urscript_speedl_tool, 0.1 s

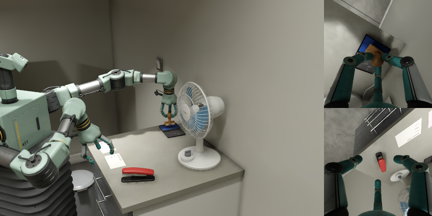R -265 689 1182, 31 93 20, 60 -36 72, 82, tips 0 -49 146, 42 25 147, -43 24 147. L 34 754 1728, 2 98 21, 11 -21 97, 24, tips 0 18 146, 18 -10 146, -18 -10 146. Camera 1750, 0 38 92, 100 1 0

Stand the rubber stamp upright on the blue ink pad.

speedl(in_tool([0.000, 0.000, 0.000, 0.00, 0.00, 0.00]), a=5) # right
rq_move(109) # right
set_thumb([0.000, 0.000, 0.000]) # right
set_index([0.000, 0.000, 0.000]) # right
set_middle([0.000, 0.000, 0.000]) # right
speedl(in_tool([0.000, -0.008, 0.026, 0.00, 0.00, 0.00]), a=5) # left
rq_move(239) # left
set_thumb([0.000, 0.000, 0.000]) # left
set_index([0.000, 0.000, 0.000]) # left
set_middle([0.000, 0.000, 0.000]) # left
